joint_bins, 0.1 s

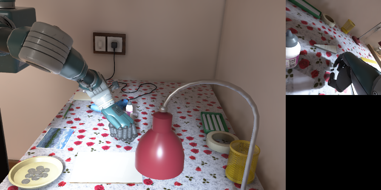R joints 97 39 -129 120 -140 75 -57, 488 -134 740, 0 0 -100, 91 -42 0, 9, tips 17 30 106, 18 64 108, 6 43 74, -10 40 66, -22 39 60. Torso joints 589. Camera 587 -990 1249, -4 93 -36, 100 6 4

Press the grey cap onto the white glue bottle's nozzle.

127 128 128 127 128 128 128 25 128 128 128 128 128 128 128 128 128 128 128 128 128 128 128 128
